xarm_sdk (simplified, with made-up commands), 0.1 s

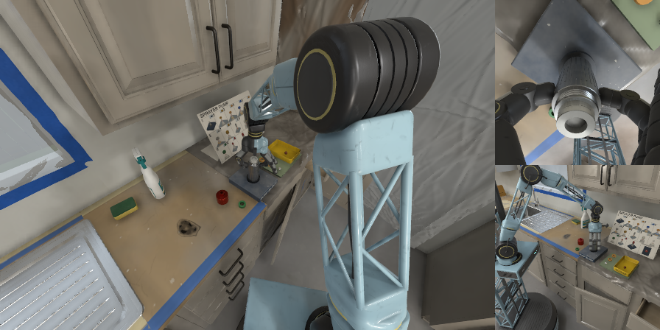R 630 289 1038, 0 1 -100, 15 -99 -1, 46, tips 0 -36 162, 30 106 171, 0 33 160, -30 100 174. Base. Head 10 44. Camera 22 218 1639, 71 12 -70, 17 -99 0
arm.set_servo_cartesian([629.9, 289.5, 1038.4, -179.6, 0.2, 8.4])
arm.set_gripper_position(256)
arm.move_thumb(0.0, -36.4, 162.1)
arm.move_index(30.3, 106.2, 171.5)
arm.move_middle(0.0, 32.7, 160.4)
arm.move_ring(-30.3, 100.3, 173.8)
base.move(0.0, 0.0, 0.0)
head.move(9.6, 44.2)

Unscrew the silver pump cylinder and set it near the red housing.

arm.set_servo_cartesian([628.1, 288.1, 1039.6, -179.7, 0.2, 32.5])
arm.set_gripper_position(172)
arm.move_thumb(0.0, -12.1, 151.4)
arm.move_index(30.3, 107.8, 170.5)
arm.move_middle(0.0, -2.3, 141.5)
arm.move_ring(-30.3, 95.9, 175.6)
base.move(-0.1, 0.0, 0.0)
